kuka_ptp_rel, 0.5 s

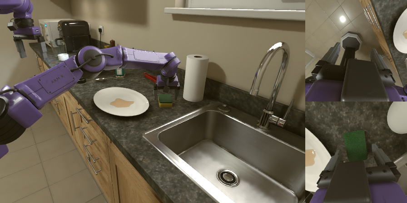R joints 117 27 -48 42 76 -83 -45, 587 -637 956, 34 7 -94, 19 -98 0, 94. L joints 147 -9 44 58 20 -112 79, 494 -35 1158, 0 0 -100, 0 -100 0, 94. Torso joints 685. Camera -273 -684 1364, 88 12 -45, 14 -99 2

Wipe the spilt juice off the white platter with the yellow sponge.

R: PTP_REL {A1 -1.76, A2 0.56, A3 1.07, A4 -1.67, A5 -0.28, A6 0.63, A7 0.67}
